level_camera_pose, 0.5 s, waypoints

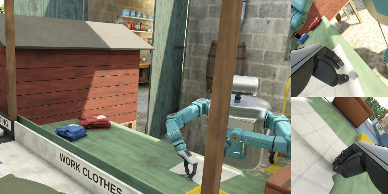R 274 703 1433, 0 100 0, 73 0 -68, 0, tips 16 44 123, 24 53 125, 5 52 124. L 457 691 1609, -2 100 2, 73 3 -68, 28, tips 15 -25 125, 21 -69 126, 4 -69 125. Base. Camera 718, 1 20 98, 100 -6 0
R569676608500600500573500432000t500500500i500500500m500500500 L614673652498600502573503432028t500500500i500500500m500500500 B500500500

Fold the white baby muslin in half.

R568676608500600500573500432000t502522490i496484492m500494497 L614676652499600501573502432034t500503500i500498500m500498500 B500501500
